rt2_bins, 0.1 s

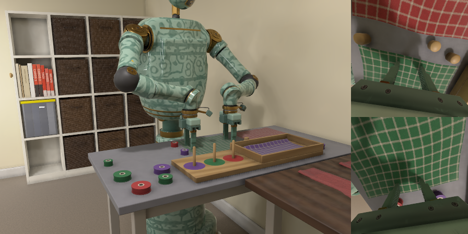R 296 -140 796, 0 -1 -100, 95 -31 0, 50. L 354 53 796, 0 -1 -100, 95 -30 0, 50. Base. Camera 1175 -952 1155, -75 63 -20, 64 76 -2

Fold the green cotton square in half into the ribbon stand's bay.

0 128 128 127 128 128 128 139 128 128 127 128 128 128 139 128 128 128
